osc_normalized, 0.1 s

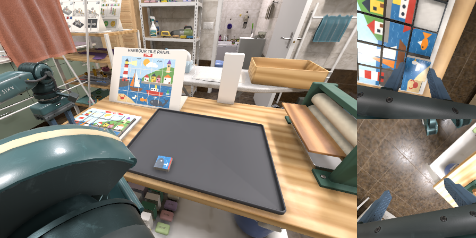R 380 -338 1098, 0 0 -100, 0 100 0, 110. L 69 685 853, 1 0 -100, -85 -53 -1, 47. Base. Head 49 34. Camera 88 67 1199, 55 62 -56, 75 -66 0

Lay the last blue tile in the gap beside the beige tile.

[0.000, 0.000, 0.000, 0.000, 0.000, 0.000, -1.00, -0.001, 0.001, -0.023, 0.005, 0.005, -0.008, 0.36, 0.000, 0.000, 0.000, 0.000, 0.000]
